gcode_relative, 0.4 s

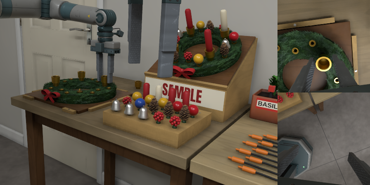R 456 -393 269, 0 0 -100, 0 -100 0, 128. L 576 302 77, 0 0 -100, 53 -85 0, 46. Base. Camera 230 -881 358, 38 89 -26, 92 -38 4

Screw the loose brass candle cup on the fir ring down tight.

T2 G91 G1 X0.0 Y0.0 Z0.0 A0.2 B0.0 C46.9 S45.9
